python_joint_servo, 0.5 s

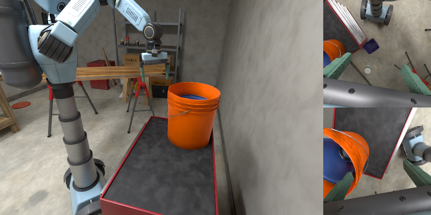R joints 140 -18 141 111 49 51 45, 407 -361 399, 6 -2 -100, -97 23 -6, 110. L joints 161 16 -113 75 -25 110 -123, 289 80 759, 0 0 -100, 0 100 0, 110. Torso joints 483. Camera 26 -1038 628, 47 76 -45, 86 -52 3
right.servo_j([2.448, -0.306, 2.458, 1.945, 0.861, 0.887, 0.791])
right.gripper.move(0.110)
left.servo_j([2.819, 0.273, -1.971, 1.307, -0.430, 1.924, -2.148])
left.gripper.move(0.110)
torso.move(0.483)

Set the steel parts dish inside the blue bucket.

finish()
